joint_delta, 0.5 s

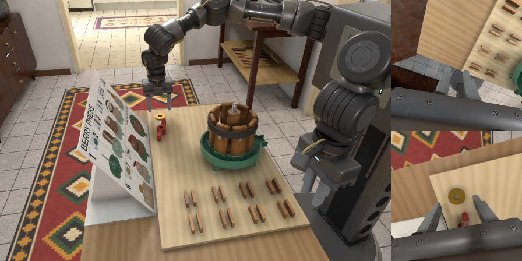R joints 100 32 -129 59 -66 24 39, 634 -419 60, -1 0 -100, -99 17 1, 66. L joints 129 33 -125 116 -65 24 -12, 481 256 217, 0 0 -100, 0 -100 0, 24. Torso joints 650. Base. Camera 850 540 672, -29 -75 -60, -93 36 1

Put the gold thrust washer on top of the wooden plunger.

R482500504497514488504500
